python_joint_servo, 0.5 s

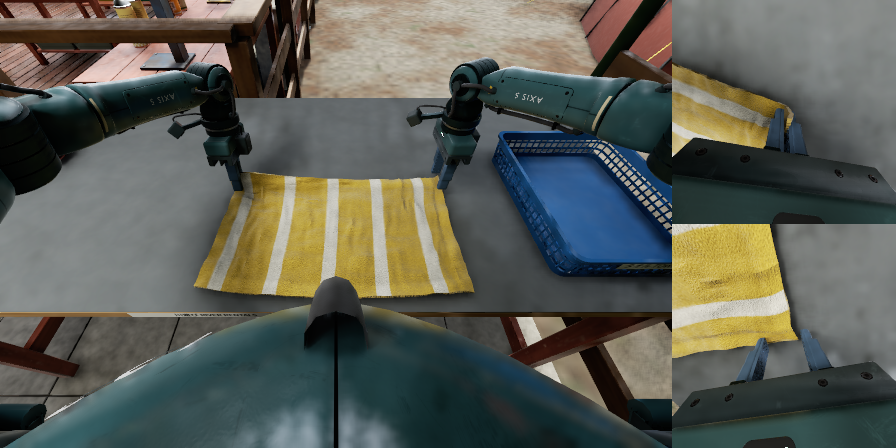R joints 89 31 -103 63 -84 80 -59, 578 -237 812, -4 -1 -100, 100 1 -4, 46. L joints 86 26 -100 55 -79 88 -62, 558 221 806, -21 -1 -98, 98 0 -21, 3. Torso joints 319. Base. Head 0 52. Camera 104 0 1240, 62 0 -79, 0 -100 0
right.servo_j([1.545, 0.540, -1.789, 1.095, -1.466, 1.395, -1.032])
right.gripper.move(0.046)
left.servo_j([1.500, 0.457, -1.750, 0.964, -1.388, 1.544, -1.078])
left.gripper.move(0.003)
torso.move(0.319)
base.move(0.000, 0.000, 0.000)
head.move(0.000, 0.908)

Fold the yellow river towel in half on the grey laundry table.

right.servo_j([1.531, 0.534, -1.791, 1.088, -1.471, 1.381, -1.032])
left.servo_j([1.499, 0.457, -1.750, 0.964, -1.388, 1.542, -1.077])
left.gripper.move(0.000)
